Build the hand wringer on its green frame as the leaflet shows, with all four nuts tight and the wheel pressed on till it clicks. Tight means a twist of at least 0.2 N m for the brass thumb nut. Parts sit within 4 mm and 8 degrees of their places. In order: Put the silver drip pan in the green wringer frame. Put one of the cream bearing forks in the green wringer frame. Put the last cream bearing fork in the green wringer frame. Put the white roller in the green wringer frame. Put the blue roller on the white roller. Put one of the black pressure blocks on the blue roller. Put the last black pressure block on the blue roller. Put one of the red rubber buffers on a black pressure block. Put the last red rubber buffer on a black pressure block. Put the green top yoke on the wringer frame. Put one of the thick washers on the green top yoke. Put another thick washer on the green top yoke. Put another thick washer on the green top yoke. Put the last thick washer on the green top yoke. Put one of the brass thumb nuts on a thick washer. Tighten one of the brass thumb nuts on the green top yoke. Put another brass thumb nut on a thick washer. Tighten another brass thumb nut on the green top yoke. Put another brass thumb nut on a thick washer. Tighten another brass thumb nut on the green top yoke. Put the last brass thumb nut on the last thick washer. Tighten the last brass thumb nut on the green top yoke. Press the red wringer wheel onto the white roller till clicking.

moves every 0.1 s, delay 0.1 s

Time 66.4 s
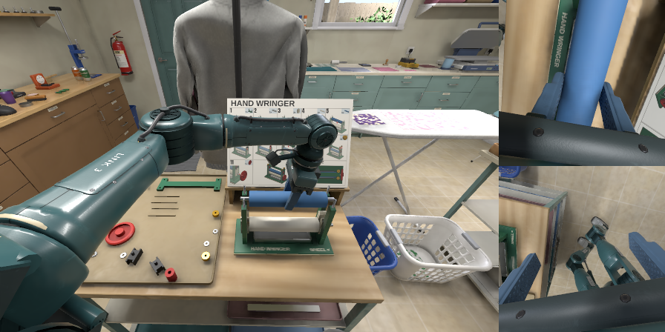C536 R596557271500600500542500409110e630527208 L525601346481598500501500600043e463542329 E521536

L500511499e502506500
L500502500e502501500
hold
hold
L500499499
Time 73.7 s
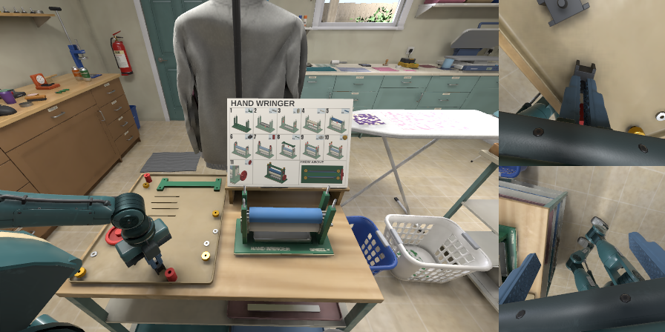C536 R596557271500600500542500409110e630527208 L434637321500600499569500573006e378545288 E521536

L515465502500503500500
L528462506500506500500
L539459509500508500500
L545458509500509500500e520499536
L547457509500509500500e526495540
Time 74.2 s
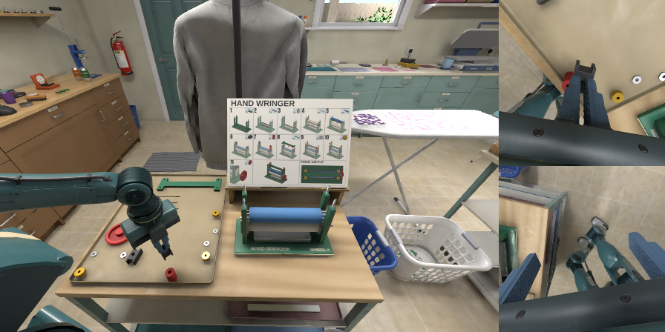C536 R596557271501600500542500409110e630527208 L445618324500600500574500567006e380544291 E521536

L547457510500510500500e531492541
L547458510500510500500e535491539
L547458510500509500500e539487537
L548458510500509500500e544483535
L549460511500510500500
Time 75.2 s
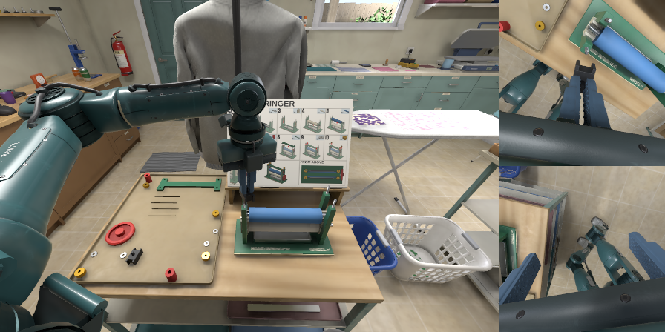C536 R596557271501600500542500409110e630527208 L501579335499600499594501534006e427532328 E521536

L564500514501512499500
L564501514501513499500
L564502514501513499500
L560506513501512499500
L554510512501511499500
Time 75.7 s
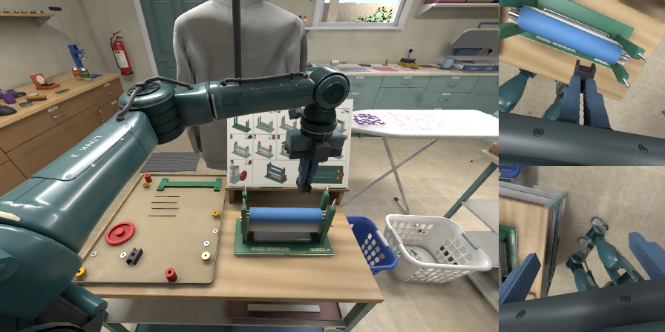C536 R596557271501600500542500409110e630527208 L536579342499600499599501510006e463531329 E521536

L539514510501508499500
L524515507501504499500
L510510504501502499500
L502504502
hold
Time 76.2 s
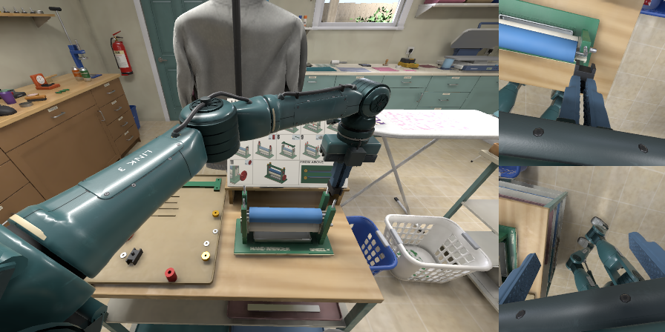C536 R596557271501600500542500409110e630527208 L555584345500600499600500498006e484534321 E521536

hold
hold
hold
L500509501500498500500e500501500
L499518501500497501500
L499521501
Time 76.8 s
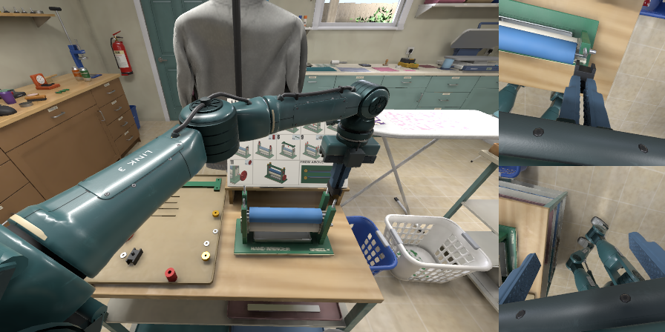C536 R596557271500600500542500409110e630527208 L555586346500600500600500499006e484535322 E521536

L500520500500499500500
L500516500
L500511500
L500505500
hold
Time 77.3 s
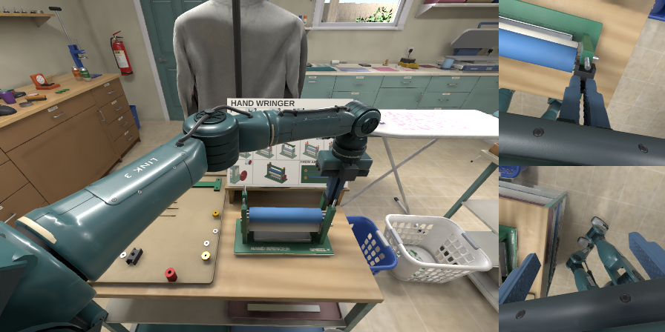C536 R596557271500600500542500409110e630527208 L555596346499600500600501501006e484539322 E521536

hold
hold
hold
L500510500
L500521500
L500526500
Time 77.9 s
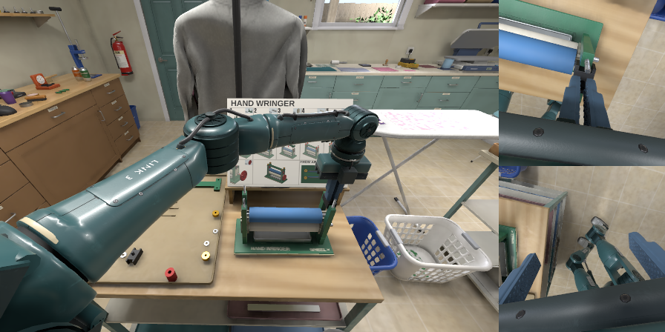C536 R596557271500600500542500409110e630527208 L555599346499600500600501501006e484540322 E521536

L501525500
L500520500
L500513500
L500506501
L500503500
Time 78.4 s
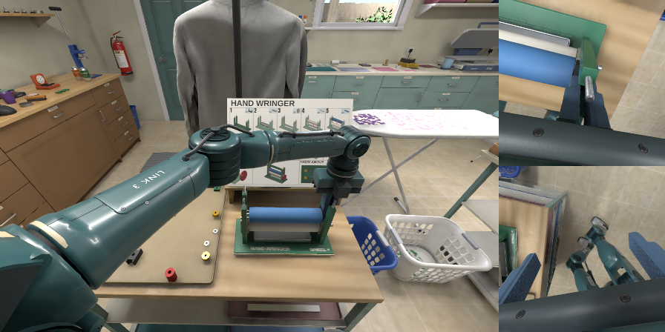C536 R596557271500600500542500409110e630527208 L555609346500600500600500501006e485547321 E521536

hold
hold
hold
hold
L500503500500500500514
hold
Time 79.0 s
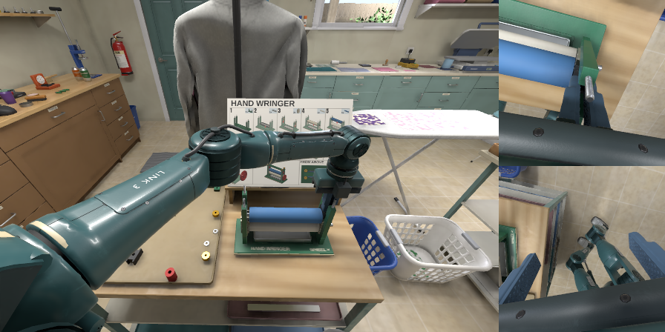C536 R597557271500600500542500409110e630527209 L555609346500600500600500501006e485547321 E521536

hold
L500502500
hold
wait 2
L500489500e500490501
L500473500
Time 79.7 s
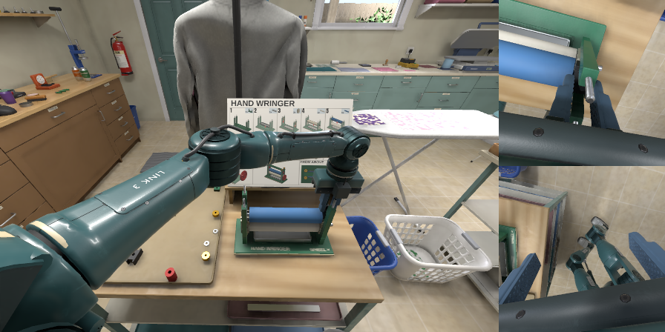C536 R597557271500600500542500409110e630527208 L555609346500600500600500501020e484547321 E521536

L500454501
L496447499500500500503
L477458497500501500500
L455476495e451485520
L441490494499501500500e436490519
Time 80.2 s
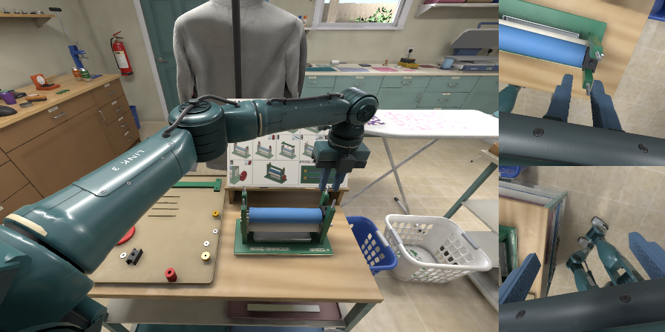C536 R596557271500600500542500409110e630527208 L548587345500600500600500500023e478536324 E521536

L436498492499502501500
L435501491499502501500
L435500491499502500500
L435501491499502500500
L435501491499502501500e438502490
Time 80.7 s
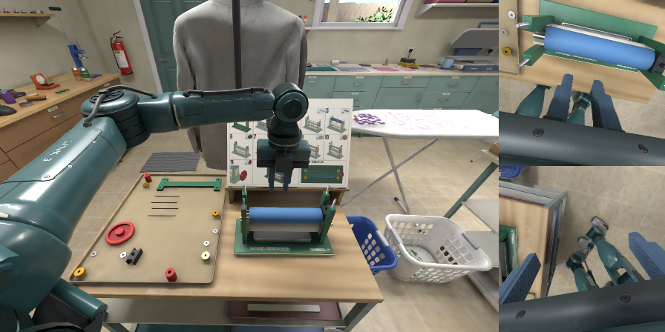C536 R596557271500600501542500409110e630527208 L514585341500600500600500497023e443534331 E521536

L436502492500502501500e439500484
L436506492e439503478
L437514492499502501500
L439521492499502501500
L442527492499502500500
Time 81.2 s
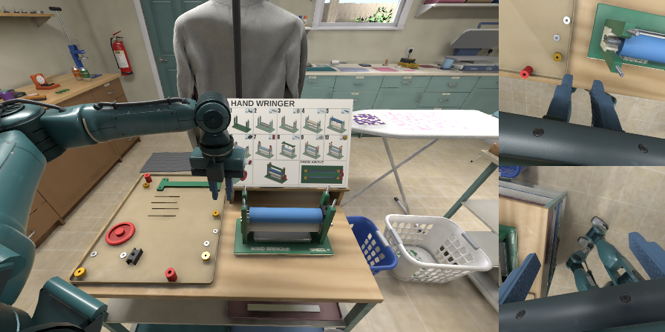C536 R597557271500600500542500409110e630527208 L479589337500600500600500493023e409536321 E521536

L444530492
L444531492499501500500
L445531493500502501500
L445531493500502501500
L445531493500502500500
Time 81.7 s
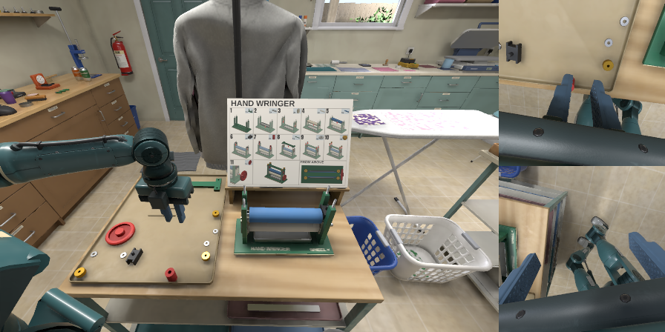C536 R597557271500600500542500409110e630527208 L451604333500600500600500491023e385542299 E521536

L445531493
L447530493500501500500
L454526494500501500500
L463521495500501500500
L474514497e495500485
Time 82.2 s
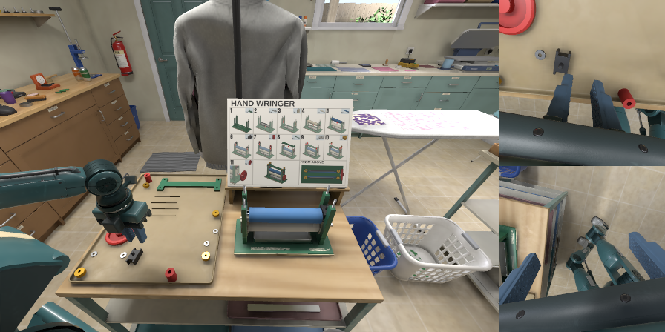C536 R597557271500600500542500409110e630527208 L420621329500600500599500488023e374540278 E521536

L484508498
L493504500
hold
L500500500
hold
hold
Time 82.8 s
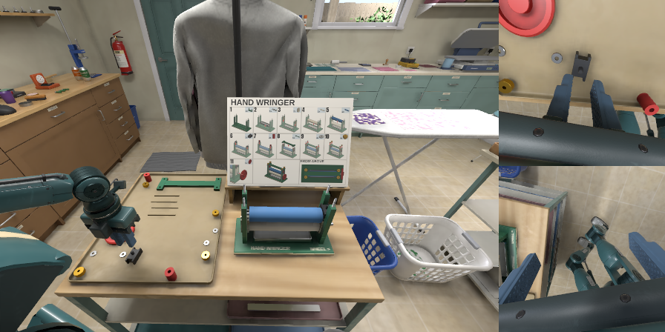C536 R596556271500600500542500409110e630526209 L414624329500600500599500487023e372539274 E521536

hold
L499509499
L499518499
L499521499
L500520500
L500518500500499500500
